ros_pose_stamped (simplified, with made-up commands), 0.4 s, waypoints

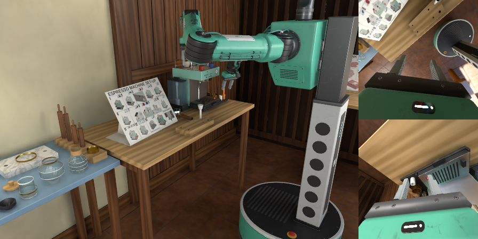R 575 -198 145, 29 -9 -95, 35 94 1, 50. L 454 361 405, 1 0 -100, -76 -65 -1, 64. Base. Camera -387 1460 628, 60 -72 -35, -77 -64 -2
right_pose: {position: {x: 0.5749, y: -0.1979, z: 0.1450}, orientation: {x: 0.175, y: 0.972, z: -0.020, w: 0.155}}
right_gripper: {position: 0.0497}
left_pose: {position: {x: 0.4537, y: 0.3612, z: 0.4054}, orientation: {x: -0.907, y: 0.421, z: -0.005, w: 0.001}}
left_gripper: {position: 0.0645}
base: {forward: 0.0000, left: 0.0000, turn_left: 0.000}

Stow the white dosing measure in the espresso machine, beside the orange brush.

right_pose: {position: {x: 0.5553, y: -0.0767, z: 0.1532}, orientation: {x: 0.346, y: 0.938, z: 0.003, w: 0.012}}
left_pose: {position: {x: 0.4536, y: 0.3617, z: 0.4052}, orientation: {x: -0.907, y: 0.421, z: -0.006, w: 0.001}}
base: {forward: -0.0001, left: 0.0000, turn_left: 0.000}
